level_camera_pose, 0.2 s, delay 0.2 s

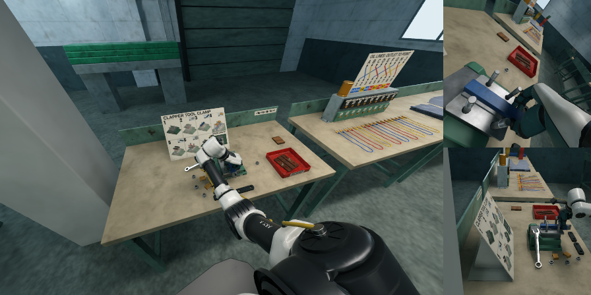R 59 612 545, 0 100 0, 95 0 30, 20, tips 14 29 124, 23 64 125, 7 64 125, -10 42 56, -22 41 51. Base. Camera 1568, 0 65 76, 100 0 0
R515653386500600500595500530020t500500500i500500500m500500500r500500500l500500500 B500500500

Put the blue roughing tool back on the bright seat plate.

R515653386500600500595500530030t500494500i499506500m500506500r501500500l500499501
